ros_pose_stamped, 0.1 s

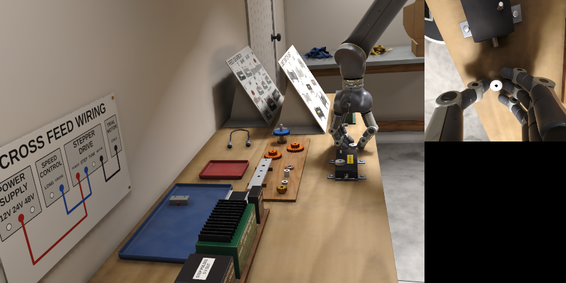R 519 -281 24, 0 0 -100, 99 11 0, 25, tips 0 -23 176, 30 18 176, 0 25 178, -30 18 176. Base. Camera -36 990 520, 64 -70 -32, -76 -64 -11
pose: {position: {x: 0.5187, y: -0.2815, z: 0.0236}, orientation: {x: 0.667, y: 0.745, z: -0.002, w: 0.002}}
gripper: {position: 0.0251}
thumb: {thumb_x: 0.0000, thumb_y: -0.0231, thumb_z: 0.1756}
index: {index_x: 0.0303, index_y: 0.0177, index_z: 0.1763}
middle: {middle_x: 0.0000, middle_y: 0.0253, middle_z: 0.1781}
ring: {ring_x: -0.0303, ring_y: 0.0179, ring_z: 0.1764}
base: {forward: 0.0000, left: 0.0000, turn_left: 0.000}

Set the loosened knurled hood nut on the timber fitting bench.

pose: {position: {x: 0.5185, y: -0.2812, z: 0.0226}, orientation: {x: 0.666, y: 0.746, z: -0.002, w: 0.001}}
gripper: {position: 0.0443}
thumb: {thumb_x: 0.0000, thumb_y: -0.0344, thumb_z: 0.1756}
index: {index_x: 0.0303, index_y: 0.0279, index_z: 0.1774}
middle: {middle_x: 0.0000, middle_y: 0.0345, middle_z: 0.1781}
ring: {ring_x: -0.0303, ring_y: 0.0276, ring_z: 0.1775}
base: {forward: 0.0001, left: 0.0000, turn_left: 0.000}
